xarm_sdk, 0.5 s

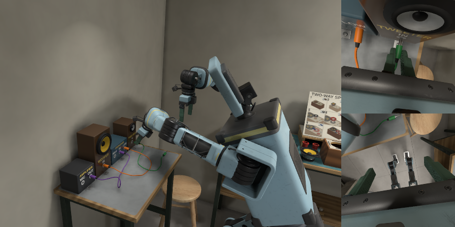R 429 -47 271, 0 0 -100, 0 -100 0, 110. L 705 -18 54, 47 2 -88, 5 -100 1, 13. Camera 17 1095 742, 38 -86 -36, -90 -42 6
right.set_servo_cartesian([428.6, -46.9, 271.4, -180.0, -0.1, 0.0])
right.set_gripper_position(850)
left.set_servo_cartesian([705.1, -18.3, 54.2, 179.7, -28.1, 3.3])
left.set_gripper_position(98)

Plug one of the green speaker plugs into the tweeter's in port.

right.set_servo_cartesian([429.2, -47.1, 271.0, -179.9, -0.1, 0.0])
left.set_servo_cartesian([731.5, -16.7, 54.5, 179.5, -29.0, 3.3])
left.set_gripper_position(0)
